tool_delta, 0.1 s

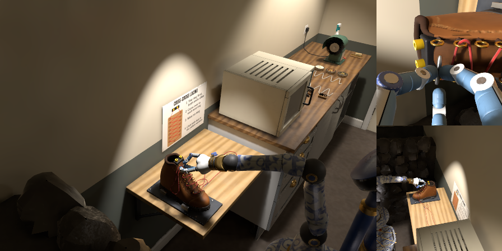R 34 1011 1214, -77 46 45, 8 76 -65, 16, tips 0 -11 145, 8 4 147, -25 14 146. Base. Camera 2038, 3 54 84, 100 -5 0

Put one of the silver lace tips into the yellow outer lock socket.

R501499496500500500485t500502499i497496498m500500500 B500500500
